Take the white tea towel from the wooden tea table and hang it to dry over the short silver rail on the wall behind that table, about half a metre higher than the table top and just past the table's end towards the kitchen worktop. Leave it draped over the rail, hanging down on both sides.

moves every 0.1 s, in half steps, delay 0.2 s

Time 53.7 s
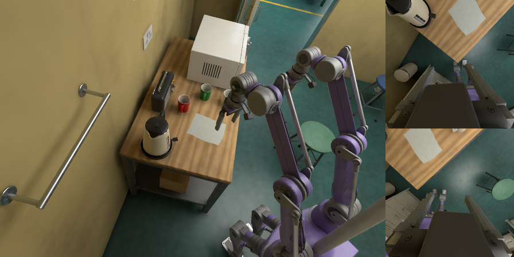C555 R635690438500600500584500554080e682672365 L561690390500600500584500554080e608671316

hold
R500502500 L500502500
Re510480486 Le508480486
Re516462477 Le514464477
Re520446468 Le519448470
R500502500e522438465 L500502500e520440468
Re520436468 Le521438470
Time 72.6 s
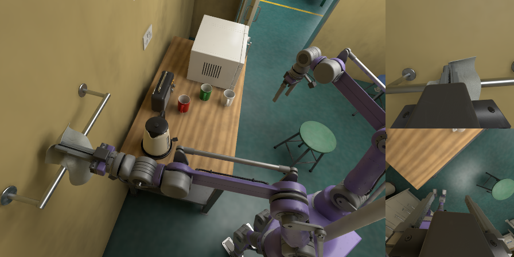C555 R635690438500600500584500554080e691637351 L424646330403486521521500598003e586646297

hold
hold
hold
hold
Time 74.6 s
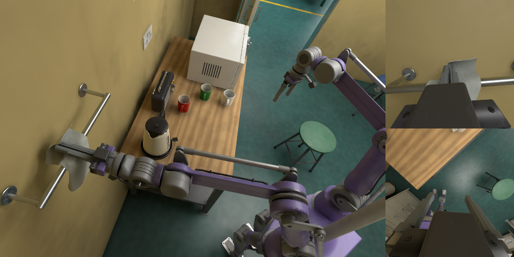C555 R636690438500600500584500554080e691637351 L424646330403486521521501598003e586646297

hold
hold
hold
hold
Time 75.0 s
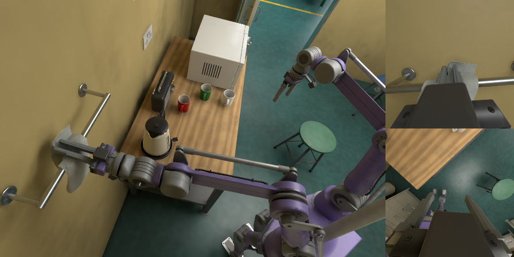C555 R635690438500600500584500554080e691637351 L424646330403486521521501598034e586646297

hold
hold
hold
hold
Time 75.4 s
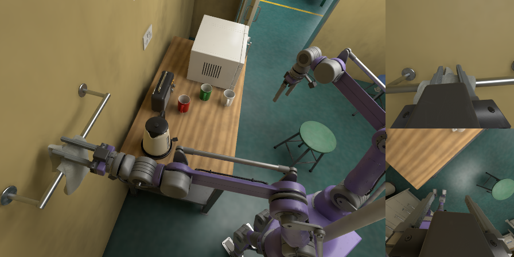C555 R635690438500600500584500554080e691637351 L424646330403486521521501598034e586646297

hold
hold
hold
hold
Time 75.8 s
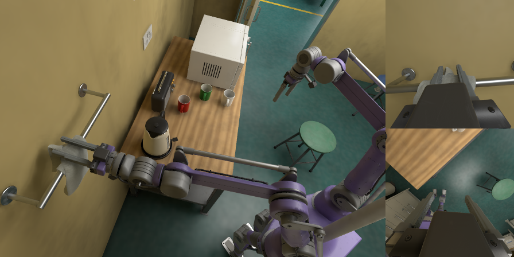C555 R635690438500600500584500554080e691637351 L424646330403486521521501598034e586646297

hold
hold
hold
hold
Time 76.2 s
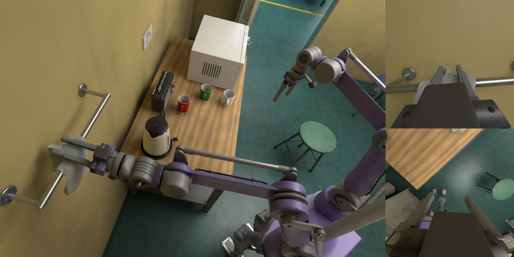C555 R635690438500600500584500554080e691637351 L424646330403486521521501598034e586646297

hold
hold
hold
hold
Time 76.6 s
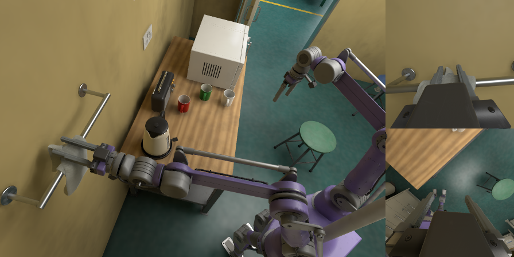C555 R635690438500600500584500554080e691637351 L424646330403486521521501598034e586646297

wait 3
L490506500
L482504501
L478504504
L477502506
L477502506
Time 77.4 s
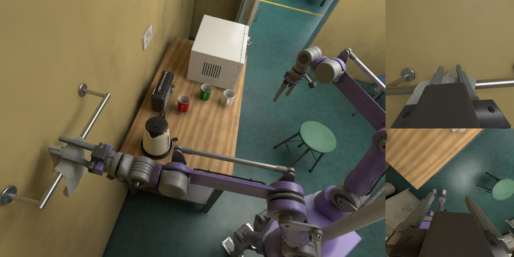C555 R635690438500600500584500554080e691637351 L421646330403486520521500598034e584648297

L481502506
L486502503
hold
L498504500
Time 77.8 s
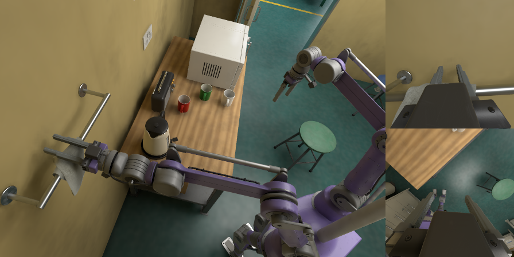C555 R635690438500600500584500554080e691637351 L418646331403487520521500598034e580650298

hold
hold
hold
hold
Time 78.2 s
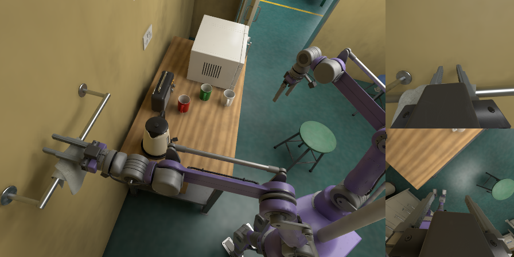C555 R635690438500600500584500554080e691637351 L418646331403486521521500598034e580650298

hold
hold
hold
hold
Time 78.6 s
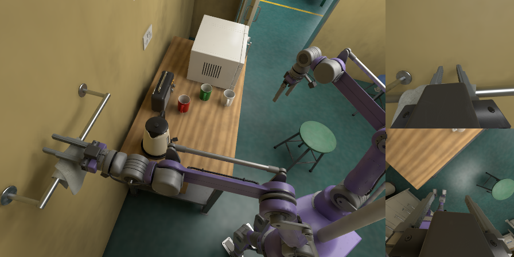C555 R635690438500600500584500554080e691637351 L418646331403487521521500598034e580650298

hold
hold
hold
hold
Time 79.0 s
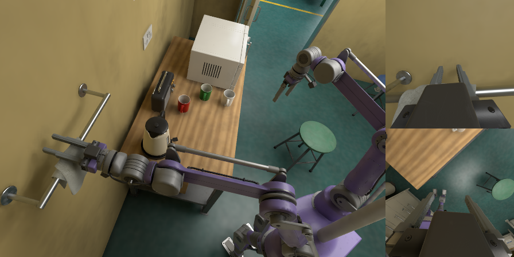C555 R635690438500600500584500554080e691637351 L418646331403487521521500598034e580650298

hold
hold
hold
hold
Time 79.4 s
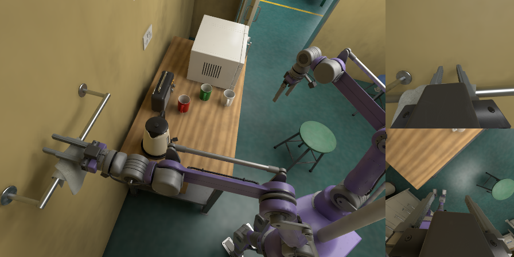C555 R635690438500600500584500554080e691637351 L418646331403487521521500598034e580650298

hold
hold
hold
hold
